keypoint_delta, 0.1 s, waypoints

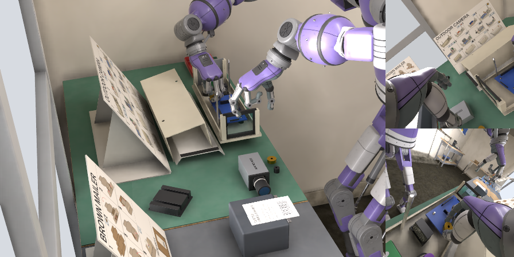R 6 924 1660, -1 100 0, 52 0 -85, 15, tips 17 32 124, 24 63 125, 5 61 125, -10 43 56. L 109 812 1381, 0 100 -1, 97 0 23, 75, tips 15 -2 125, 24 -92 126, 6 -92 125, -10 -40 66. Base. Camera 959, -3 53 85, 100 6 0

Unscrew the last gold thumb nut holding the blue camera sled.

R500500500503499481500499517t499528488i497487495m501487494r499500500 L500500500505500502496500500t500500500i500500500m500500500r500500500 B500500500
